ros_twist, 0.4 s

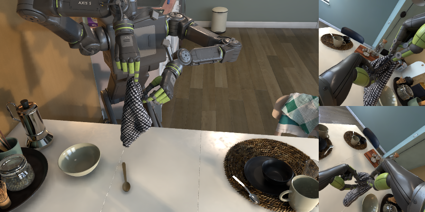R 469 -172 401, 1 -1 -100, 96 -27 1, 0, tips 16 38 125, 16 55 126, 6 45 63, -10 43 56, -22 42 51. L 469 -148 313, -12 -90 -42, -99 13 0, 6, tips 15 -31 124, 16 -62 125, 6 -44 75, -10 -40 66, -21 -39 60. Camera 1182 -425 814, -74 35 -58, 45 89 -4

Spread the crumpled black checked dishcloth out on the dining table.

right_twist: {linear: {x: 0.000, y: 0.000, z: 0.000}, angular: {x: 0.00, y: 0.00, z: 0.00}}
right_gripper: {position: 0.000}
right_thumb: {thumb_x: 0.000, thumb_y: 0.000, thumb_z: 0.000}
right_index: {index_x: 0.000, index_y: 0.000, index_z: 0.000}
right_middle: {middle_x: 0.000, middle_y: 0.000, middle_z: 0.000}
right_ring: {ring_x: 0.000, ring_y: 0.000, ring_z: 0.000}
right_little: {little_x: 0.000, little_y: 0.000, little_z: 0.000}
left_twist: {linear: {x: 0.000, y: 0.000, z: 0.000}, angular: {x: 0.00, y: 0.00, z: 0.00}}
left_gripper: {position: 0.000}
left_thumb: {thumb_x: 0.000, thumb_y: -0.015, thumb_z: 0.001}
left_index: {index_x: 0.001, index_y: 0.012, index_z: 0.001}
left_middle: {middle_x: 0.000, middle_y: 0.000, middle_z: 0.000}
left_ring: {ring_x: 0.000, ring_y: 0.000, ring_z: 0.000}
left_little: {little_x: 0.000, little_y: 0.000, little_z: 0.000}
